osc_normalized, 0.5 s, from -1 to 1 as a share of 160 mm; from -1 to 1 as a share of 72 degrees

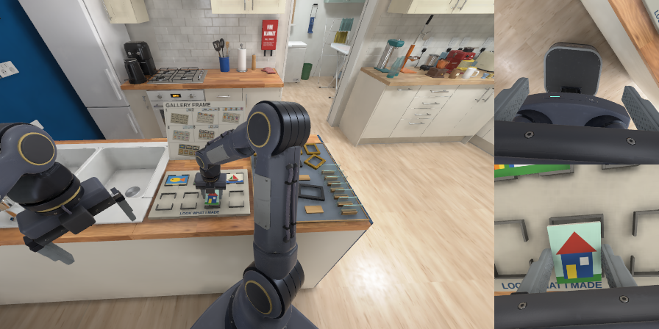R 432 -327 52, 11 1 -99, -73 -68 -9, 55. L 377 -6 281, 0 0 -100, 0 -100 0, 110. Base. Head -50 42. Camera 26 -65 645, 48 -57 -67, -77 -64 0

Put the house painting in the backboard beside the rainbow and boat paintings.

[0.007, -0.008, -0.050, 0.001, 0.000, 0.007, 0.18, 0.000, 0.000, 0.000, 0.000, 0.000, 0.000, -1.00, 0.000, 0.000, 0.000, 0.000, 0.000]
